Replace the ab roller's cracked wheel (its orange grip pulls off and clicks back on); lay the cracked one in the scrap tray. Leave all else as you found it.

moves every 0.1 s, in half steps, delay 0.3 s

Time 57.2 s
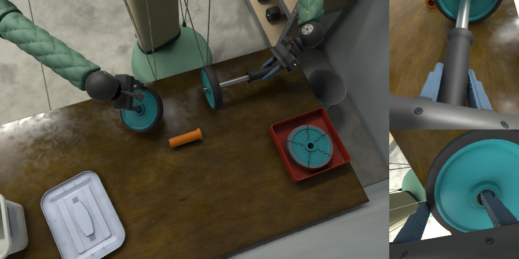C572 R461737357539588527495531405078e340674419 L571743382430556455470534589033e615693532

R559470518523514470500
R559470518523514470500
R560470517524514469500
R560472517523514470500
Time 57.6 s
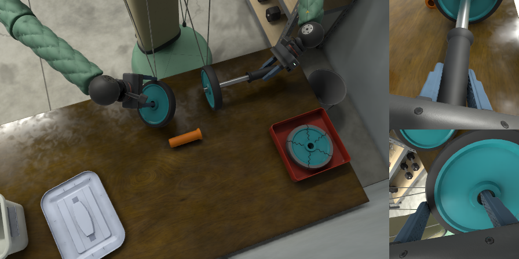C572 R474732361559572536495547412078e347683425 L571743382430556455470534589033e615693532

R559474516523512470500 L498498501
R556480515523512470500 L496498501
R551490514523514470500 L496498501
R549500516524514469500 L496496501
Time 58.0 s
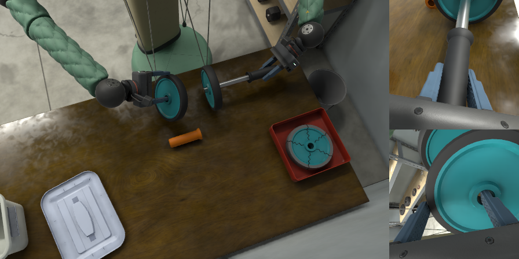C572 R485727364575554539498561421078e356692433 L571743382430556455470534589033e615693532

R545506514523514470500 L496496501
R543510510523514470500
R539514508523512470500
R532514509519510476500
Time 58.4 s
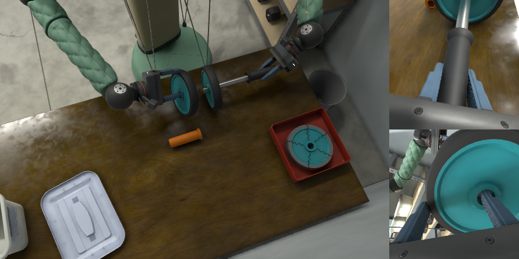C572 R497726366588526539507574434078e367701442 L570743382430556455470534589033e615693531

R523510508514508482500
R511504504507506490500
hold
hold
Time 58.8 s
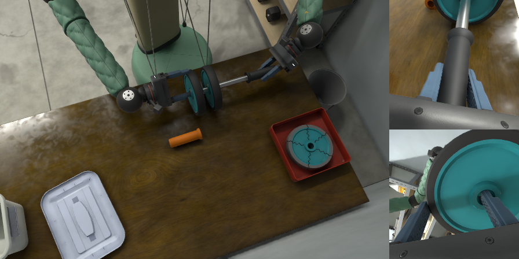C572 R505729368594503533517581444078e380709451 L570743382430556455470534589033e615693531

hold
hold
hold
R509496506499498498500
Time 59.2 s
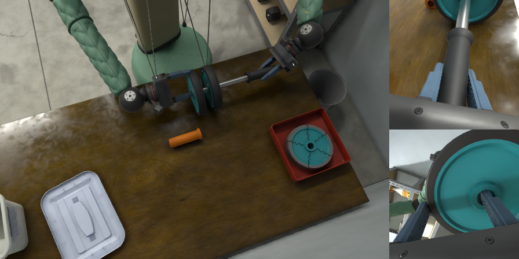C572 R505729368595500532518582446078e383710454 L570743382430556455470534589033e615693531

R520498510
R524498512
R523498510e523508500
R519498508e523508500 L498498501500500497500
R516500508 L498498501502500496500
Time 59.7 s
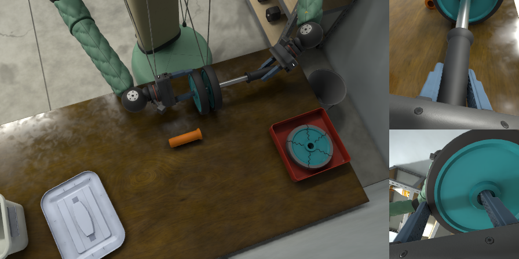C572 R508730369595500533519582446078e384710453 L570743382430556455470534589033e615693531

R509500506
hold
hold
hold
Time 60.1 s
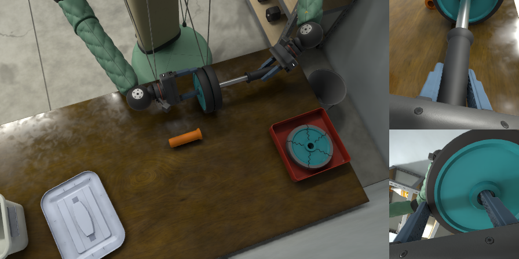C572 R512730371595500533519582445078e387711454 L570743382430556455470534589033e615693531

hold
hold
L498500501
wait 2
L498498501
hold
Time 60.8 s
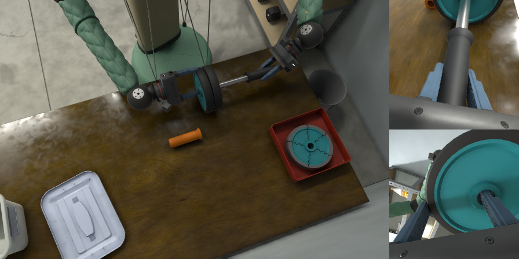C572 R512730371595500532519582445078e388711454 L570743382430556455470534589033e615693531

R501500502500500500506
hold
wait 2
R497500500
R493498498
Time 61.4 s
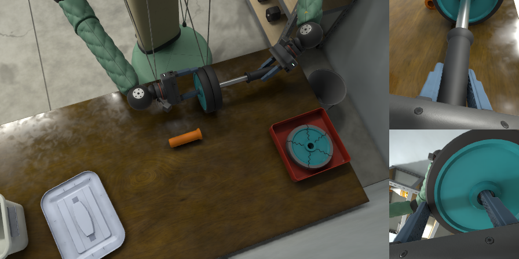C572 R512730371595500532518582445079e388711454 L570743382430556455470534589033e615693531

R486498495
R477496492
R472494493
R470494493
